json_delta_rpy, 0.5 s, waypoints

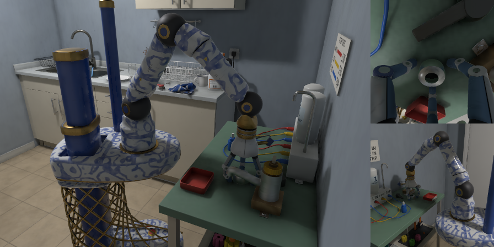R 441 -220 15, 0 0 -100, -22 -98 0, 69, tips 0 -43 146, 36 21 146, -36 22 146. Base. Camera 259 -934 501, -1 92 -39, 100 1 1

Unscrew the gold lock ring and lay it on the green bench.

{"arm": {"position": {"x": 0.0, "y": 0.0, "z": 25.0}, "rotation": {"roll": 0.0, "pitch": 0.0, "yaw": -4.0}, "grip": 0.36, "thumb": {"thumb_x": 0.0, "thumb_y": 11.3, "thumb_z": -1.0}, "index": {"index_x": -12.8, "index_y": -7.1, "index_z": -3.0}, "middle": {"middle_x": 12.6, "middle_y": -7.7, "middle_z": -3.0}}, "base": {"forward": 0.1, "left": -0.2, "turn_left": 0.0}}
